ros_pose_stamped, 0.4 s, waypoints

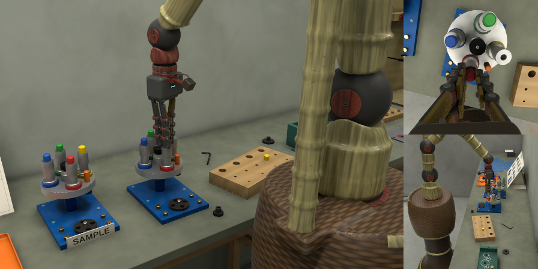R 480 165 193, 0 0 -100, 33 -94 0, 15. Base. Camera -416 675 618, 76 -53 -37, -57 -82 1
pose: {position: {x: 0.4802, y: 0.1645, z: 0.1928}, orientation: {x: 0.986, y: 0.169, z: -0.001, w: 0.000}}
gripper: {position: 0.0154}
base: {forward: 0.0000, left: 0.0000, turn_left: 0.000}

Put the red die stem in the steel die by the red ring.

pose: {position: {x: 0.4799, y: 0.1647, z: 0.1911}, orientation: {x: 0.986, y: 0.169, z: -0.002, w: 0.000}}
gripper: {position: 0.0265}
base: {forward: -0.0001, left: 0.0001, turn_left: 0.000}
